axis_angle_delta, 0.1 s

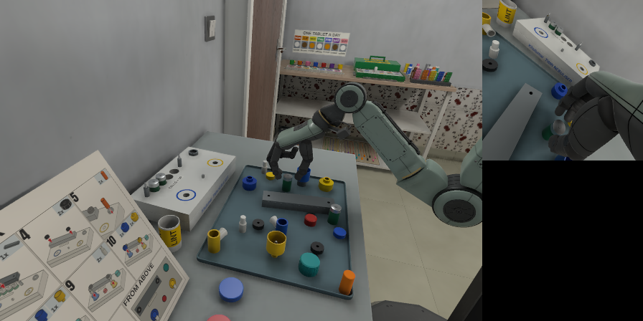R 525 -146 862, 0 0 -100, 100 -10 0, 35, tips 19 29 149, 31 83 150, 8 84 150, -14 48 80. Base. Camera 581 572 1291, 10 -87 -49, -99 -13 4

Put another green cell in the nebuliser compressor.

position: 0.0 0.0 -0.7; rotation: -0.52 -0.84 -0.13 0.1; gripper: 3.5; thumb: 0.0 0.0 0.0; middle: 0.0 0.0 0.0; ring: 0.0 0.0 0.0
base: 0.0 0.0 0.0
